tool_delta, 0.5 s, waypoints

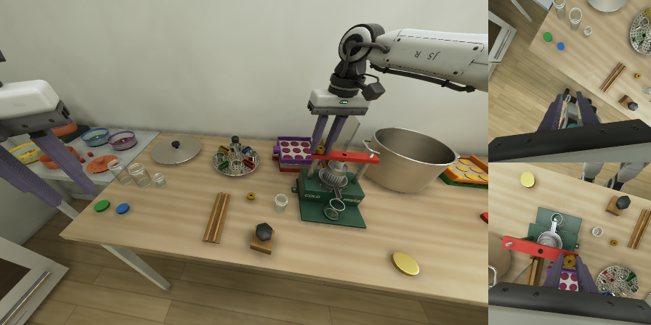R 231 295 399, 0 100 1, -100 0 3, 29. L -301 224 179, 0 100 0, 82 0 57, 36. Base. Head 0 41. Camera 501, 0 66 75, 100 0 0

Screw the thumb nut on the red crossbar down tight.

R503500500501501618491 L500499500
